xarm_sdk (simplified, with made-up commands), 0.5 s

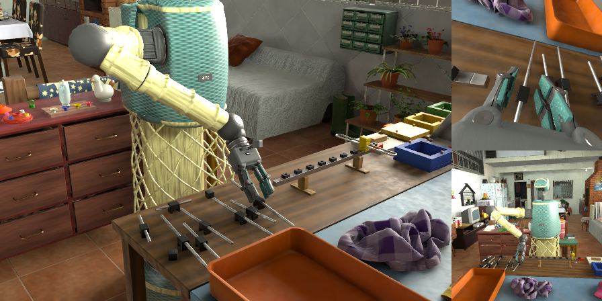R 764 -120 52, 75 1 -66, 1 -100 0, 42. Base. Camera 1850 -866 706, -80 47 -37, 50 87 0
arm.set_servo_cartesian([764.3, -119.7, 52.2, 179.9, -48.4, 0.9])
arm.set_gripper_position(323)
base.move(0.0, 0.0, 0.0)

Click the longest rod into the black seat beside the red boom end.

arm.set_servo_cartesian([764.4, -119.6, 44.0, 179.9, -48.5, 1.0])
